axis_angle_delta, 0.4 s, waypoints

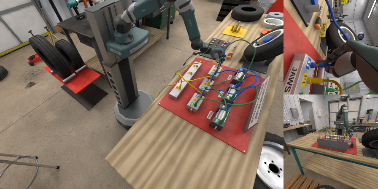R 656 350 946, 69 -9 -71, 36 91 23, 0, tips 12 39 123, 25 57 126, 4 47 123. Base. Camera 737 -576 1570, -45 44 -78, 77 63 -8

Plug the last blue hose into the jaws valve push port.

position: 0.0 0.0 -0.8; rotation: 0.52 0.37 0.77 0.3; thumb: 0.7 2.3 -1.0; index: -0.4 -1.4 -0.6; middle: 0.1 -0.7 -0.4
base: 0.1 0.0 0.0
